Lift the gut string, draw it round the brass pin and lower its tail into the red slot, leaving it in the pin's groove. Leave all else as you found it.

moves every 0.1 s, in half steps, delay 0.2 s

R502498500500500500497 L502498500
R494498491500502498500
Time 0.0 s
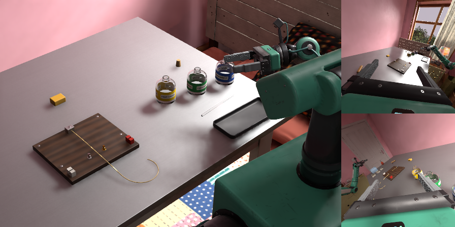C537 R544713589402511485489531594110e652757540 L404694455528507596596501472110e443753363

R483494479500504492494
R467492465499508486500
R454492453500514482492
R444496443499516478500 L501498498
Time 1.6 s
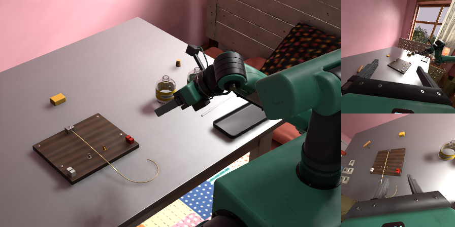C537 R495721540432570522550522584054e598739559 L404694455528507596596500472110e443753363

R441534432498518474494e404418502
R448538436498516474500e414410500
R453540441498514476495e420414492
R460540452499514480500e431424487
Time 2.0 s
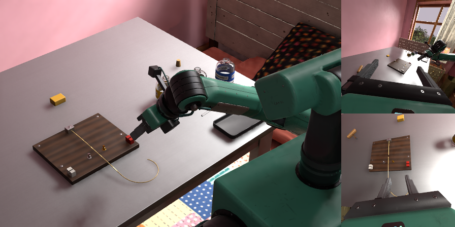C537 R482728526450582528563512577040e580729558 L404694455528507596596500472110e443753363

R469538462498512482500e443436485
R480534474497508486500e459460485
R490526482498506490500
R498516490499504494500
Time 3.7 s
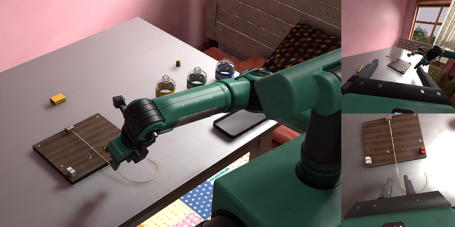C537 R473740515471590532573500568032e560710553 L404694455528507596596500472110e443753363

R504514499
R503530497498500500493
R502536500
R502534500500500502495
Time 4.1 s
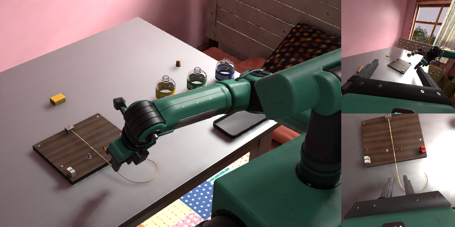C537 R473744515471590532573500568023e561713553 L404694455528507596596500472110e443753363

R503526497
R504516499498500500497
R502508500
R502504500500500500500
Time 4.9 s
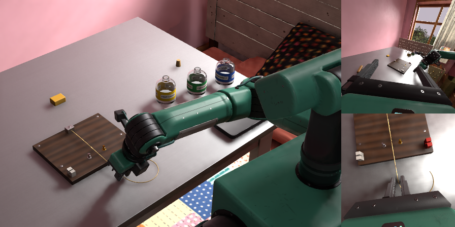C537 R473751515470590531573501568015e562716553 L404694455528507596596500472110e443753363

hold
hold
R504492501498500499500
R507486503495498497500
R510484506495492495500
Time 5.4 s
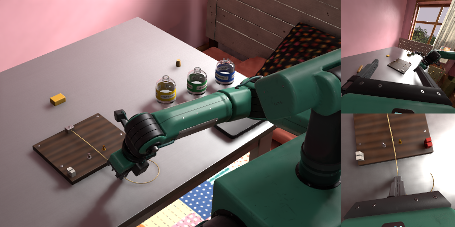C537 R473751515471590531573500568000e562716553 L404694455528507596596500472110e443753363

R515484511494484493500
R521488518495478495500
R524494523497474497500
R525498527498472499500
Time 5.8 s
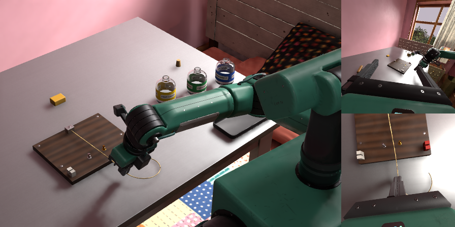C537 R475748517472593525567500574000e566714556 L404694455528507596596500472110e443753363

R525498529498470499500
R524498531500468500500
R521498530500466500500
R518498531500464500500
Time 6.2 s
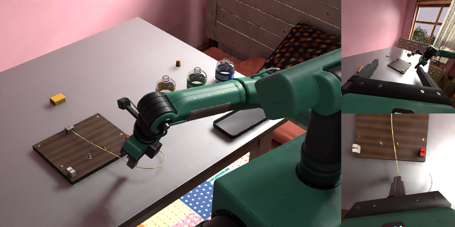C537 R479747522469594518552501586000e574714560 L404694455528507596596501472110e443753363

R516498531500464500500
R513498528500468500500
R507498523500474500500
R505496513498486500500
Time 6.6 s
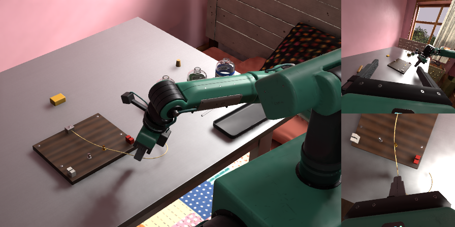C537 R483747530465593508524500597000e585713565 L404694455528507596596500472110e443753363

hold
hold
R503500497502500500500
hold
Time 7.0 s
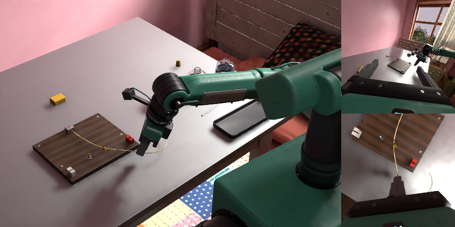C537 R484747532465593504515501599000e587713566 L404694455528507596596500472110e443753363

R502498500
R502496501500498500500
R504496509500486500500
R505494519500472498500
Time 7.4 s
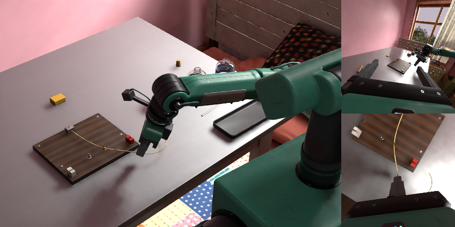C537 R484747532465594505514500599000e587713566 L404694455528507596596500472110e443753363

R504492528500466498500
R503490532500466498500
R501490533499464496500
R499490531499464496500
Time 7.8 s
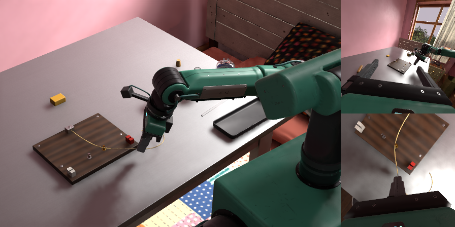C537 R484746537466594498493500600000e590712567 L404694455528507596596500472110e443753363

R499492529500464498500
R498494527500464500500
R495496524500464500500
R495496522500464500500
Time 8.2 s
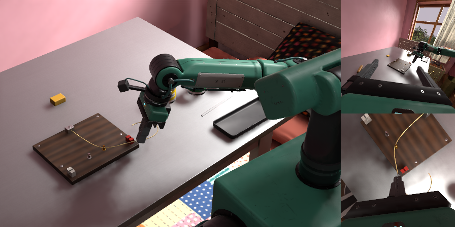C537 R483745543469595489469501595000e589711567 L404694455528507596596500472110e443753363

R494496520500466500500
R496498517500468500500
R499498513500474500500
R500498508502480500500
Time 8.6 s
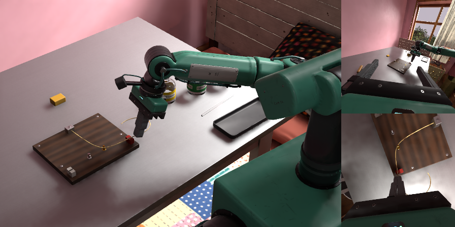C537 R481744548474594480442501581000e586710566 L404694455528507596596500472110e443753363

R503498505502490500500
R504498501
hold
hold
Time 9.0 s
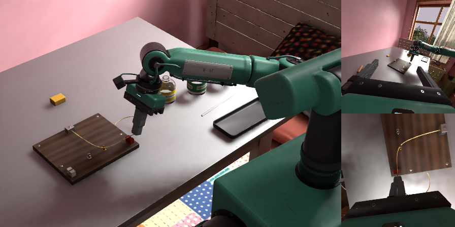C537 R480744549477595477432501573000e585709566 L404694455528507596596500472110e443753363

R504500501502502501500
R506504501
R506508501500502502500
R504510501
R504512501
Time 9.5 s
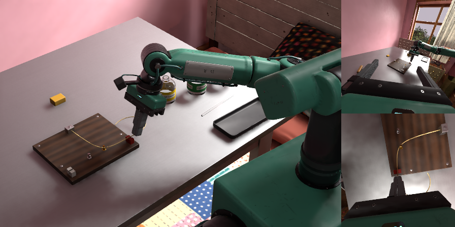C537 R480745549475594478432500574000e586710566 L404694455528507596596500472110e443753363

R504510501500502502500
R504506501
hold
hold
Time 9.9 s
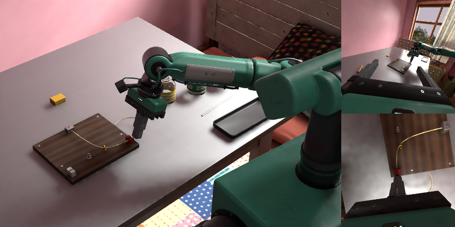C537 R480747549474594478433499574000e586712566 L404694455528507596596500472110e443753363

hold
hold
R504500501500500498522
R504500501499500496524
R504492501500502498500
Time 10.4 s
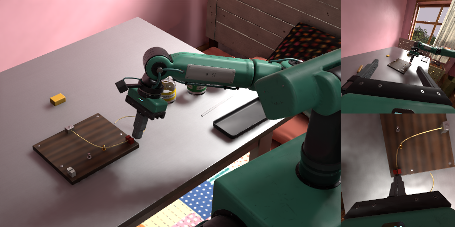C537 R481748549474594477433500574010e586712566 L404694455528507596596500472110e443753363

R504482499499502502505
R507464503497500505500
R510450506497500505504
R514438509495500505500
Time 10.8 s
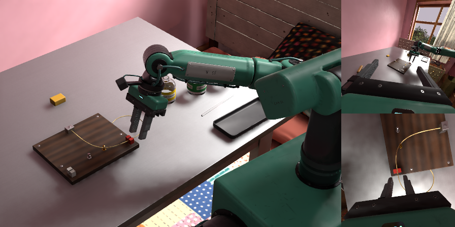C537 R481744550474593476433500574029e587710566 L404694455528507596596500472110e443753363

R517436512493500506500
R518444514493500506500
R515454513494500508500
R510476506
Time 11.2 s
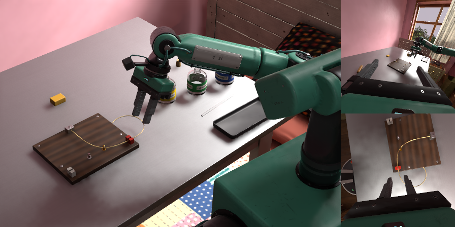C537 R484731553470591472433501574033e590706568 L404694455528507596596500472110e443753363

R504492501
hold
hold
hold
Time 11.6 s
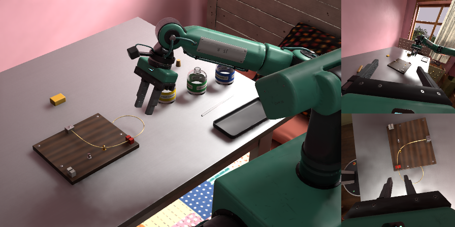C537 R485728553468590471433500574033e592705568 L404694455528507596596500472110e443753363

hold
hold
hold
hold
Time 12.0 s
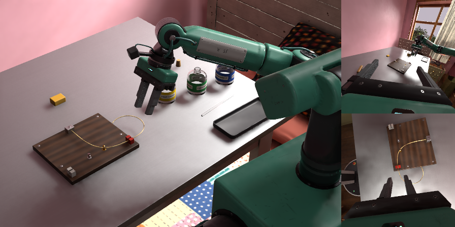C537 R485728553468590471433500574033e592705568 L404694455528507596596500472110e443753363

hold
hold
hold
hold
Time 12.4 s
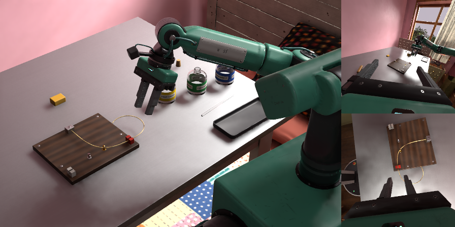C537 R485728553468590471433500574033e592705568 L404694455528507596596500472110e443753363

done
